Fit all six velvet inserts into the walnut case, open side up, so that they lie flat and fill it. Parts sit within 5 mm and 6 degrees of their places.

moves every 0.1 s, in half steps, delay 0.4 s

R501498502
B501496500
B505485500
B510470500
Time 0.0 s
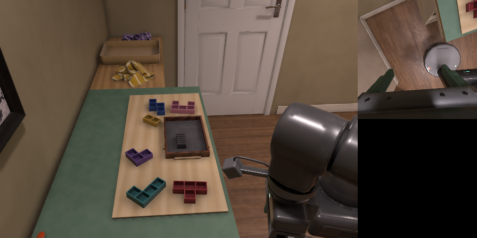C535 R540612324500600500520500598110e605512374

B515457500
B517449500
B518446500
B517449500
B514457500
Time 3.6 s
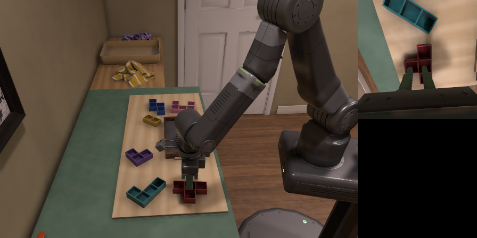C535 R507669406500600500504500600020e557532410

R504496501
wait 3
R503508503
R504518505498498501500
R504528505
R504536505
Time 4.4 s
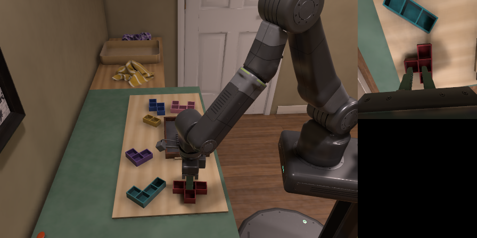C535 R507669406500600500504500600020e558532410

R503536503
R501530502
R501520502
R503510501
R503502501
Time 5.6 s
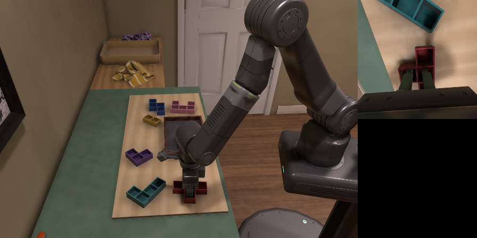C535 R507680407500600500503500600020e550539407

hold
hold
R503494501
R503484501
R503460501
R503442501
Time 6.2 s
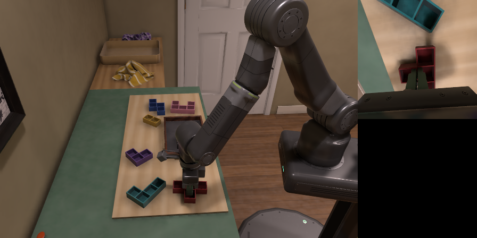C535 R507680407500600500503500600002e550539407

R503438510500506500500
R505446522500514500500
R506464546500532500500
R509480573500550500500
R510492589500562500500
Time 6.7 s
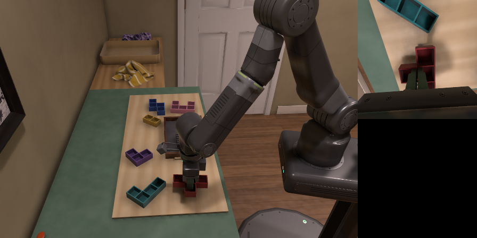C535 R508671407500600500503500600002e555534409

R513498599500568500500
R513498601502570499500
R513498601502568499500
R513502601502568499500
R513506599500570500500
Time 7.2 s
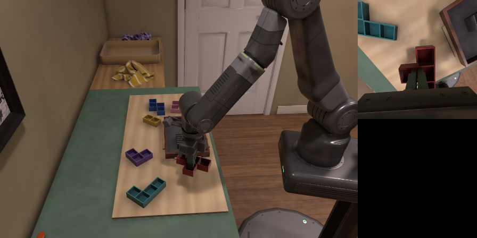C535 R509664424500600499544501590002e560528419

R511512595500568500500
R512518589502562499500
R510520572502550499500
R509516554503538501500
R506510532503522501500
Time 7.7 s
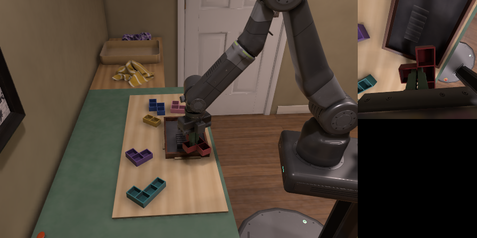C535 R512665451500600499590500544002e559527434

R502504514500510500500
hold
R503500501
hold
hold
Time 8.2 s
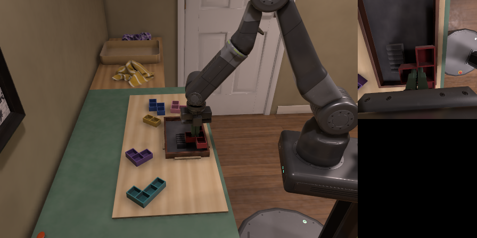C535 R514669467500600500600500509002e555530445

hold
hold
R501498497
hold
hold
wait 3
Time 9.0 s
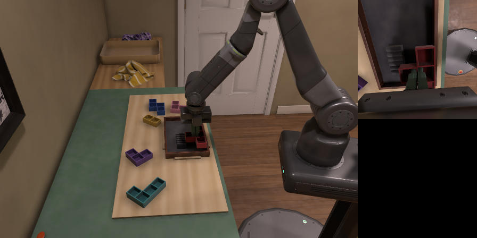C535 R514670467500600500600500508002e555531445

R503500501500502500500
R505500503
R506500505
R505500503503500501500
hold
R503498501
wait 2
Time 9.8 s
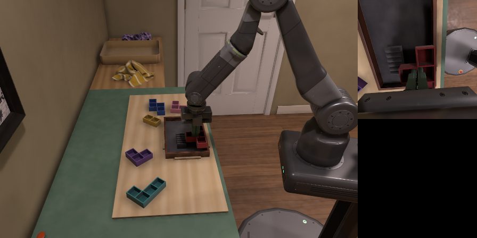C535 R515670468500600500600500507002e555531445

hold
R502502499500502500500
R502508499
R502512499
R502516499
R502520499
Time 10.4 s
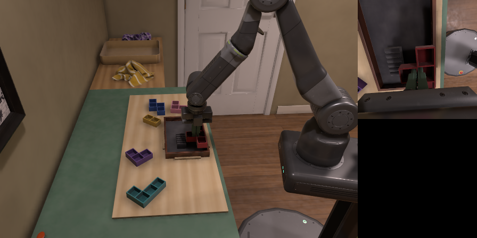C535 R515670468500600501600500507002e555530445

R502524499
R502524499
R501520497
R501512497
R502504499500500500518
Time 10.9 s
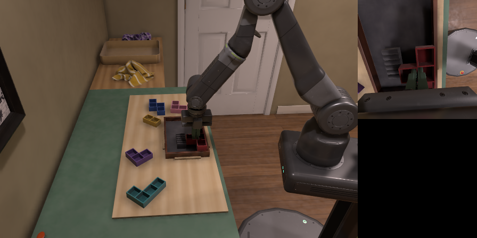C535 R515674468500600501600500506002e552533446

hold
hold
hold
hold
hold
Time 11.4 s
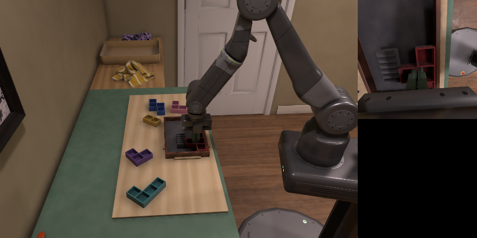C535 R515678468500600500600500506002e549536446

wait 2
R500496500
R500486500
R501464497
R500446494500498500500
R488442476500492500500
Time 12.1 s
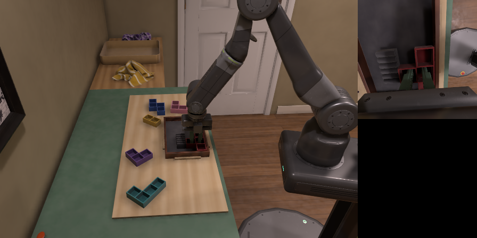C535 R515678468500600501600500506019e549536446

R471450455500484500500
R452466429500474500500
R442482411500466500500
R437494402500464500500
R437498401498464501500
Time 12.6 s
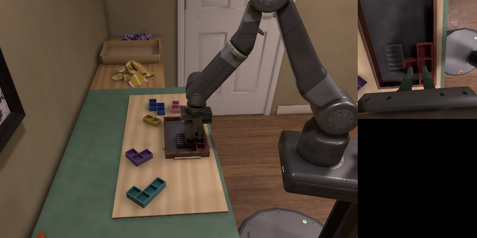C535 R514668465500600501600500509020e556530444

R435500401498462501500
R435500401498462501500
R435502401498464501500
R437506401498464501500
R438514404500464500500
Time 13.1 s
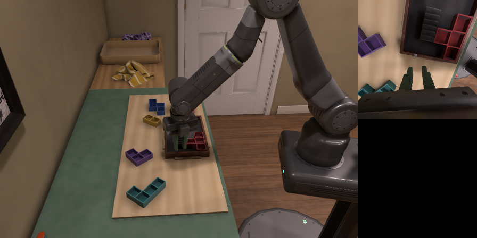C535 R498664442500600501592500538020e553531430

R442520411500466500500
R454522429498474501500
R467518448498480501500
R480510471498488501500
R492504488499494503500
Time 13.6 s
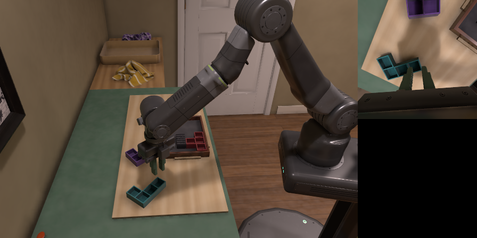C535 R480665415500600501574499568020e545541416

R499500496
hold
hold
hold
hold
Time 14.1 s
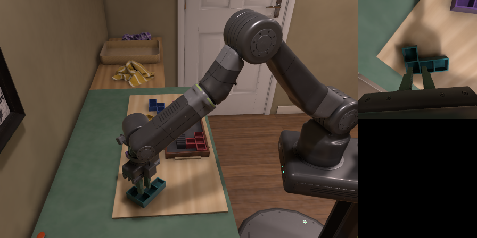C535 R471670402500600500561500579020e540549409

hold
R503498503
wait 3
R506504505
R510512505500498500500
R510522505499496498500
R508528504
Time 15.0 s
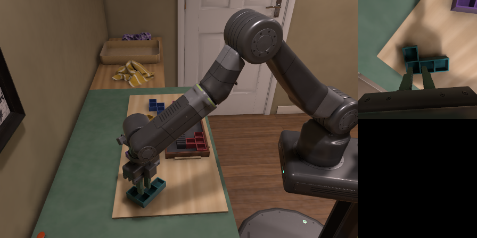C535 R471670402500600500561500579020e540549409

R505530503500498500500
R503524503
R503514501
R503508501
hold
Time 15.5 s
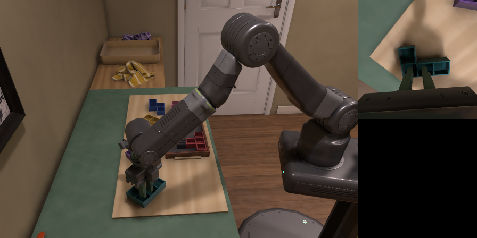C535 R473676403501600500560500580020e538551408

hold
R503498501500500500480
hold
hold
hold
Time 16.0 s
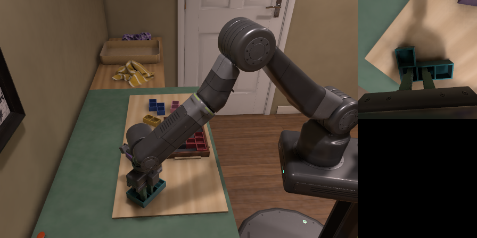C535 R473679403500600500559500581020e537553408

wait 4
R501490502
R501480502
R503462501
R503446503
R507440508500504500500
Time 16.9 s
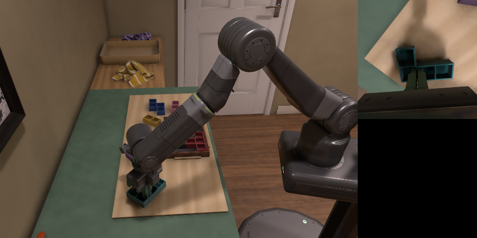C535 R473679403501600500559500581002e537553408

R511446522500510500500
R523464552500524500500
R536480581500536500500
R546492599500544500500
R549496606500550500500
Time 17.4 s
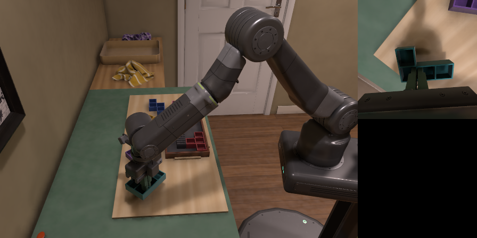C535 R473668404500600500560500580002e541547410

R550502610500550500500
R550506610502550499500
R549512606502548499500
R546516597500546500500
R538518580500538500500
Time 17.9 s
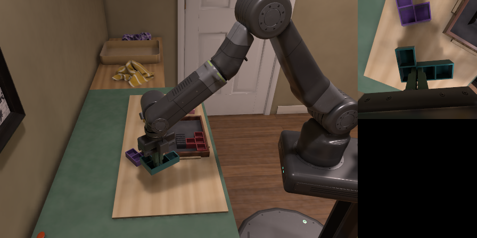C535 R483663425500600499584500555002e547538422

R528516560502528499500
R515510535502516499500
R509506516500506500500
R506502505500502500500
hold
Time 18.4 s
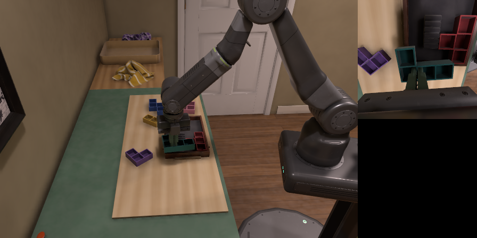C535 R495667452500600499599500514002e549535436

hold
hold
hold
R499498498
hold
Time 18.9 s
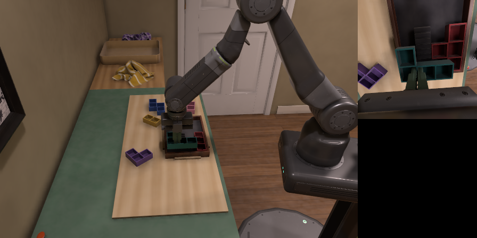C535 R497669457500600500600500506002e548535439

R502498499
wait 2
R503502501503500501500
R503506501
R502512499503500501500
R503516501
R503522501
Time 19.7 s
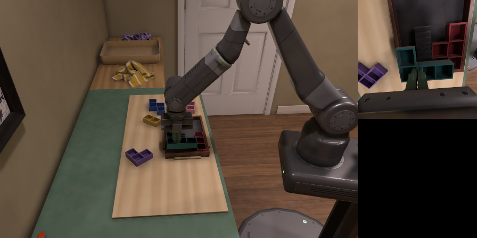C535 R497669456500600500600500507002e548535439

R503526501
R502526499
R503524501
R503510501
R502504499500500500518
